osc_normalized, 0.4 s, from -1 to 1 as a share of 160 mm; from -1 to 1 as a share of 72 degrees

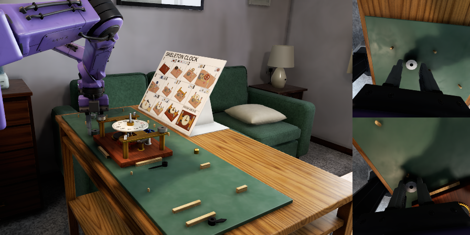R 402 149 820, 0 0 -100, 96 -27 0, 27. L 452 337 839, 0 0 -100, 100 -9 0, 40. Base. Camera 109 -820 1179, 52 80 -30, 84 -54 3

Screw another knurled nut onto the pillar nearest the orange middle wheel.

[-0.005, -0.121, 0.376, 0.007, 0.003, 0.136, 0.99, 0.003, -0.001, -0.101, 0.000, 0.000, 0.000, 0.16, 0.000, 0.000, 0.000]
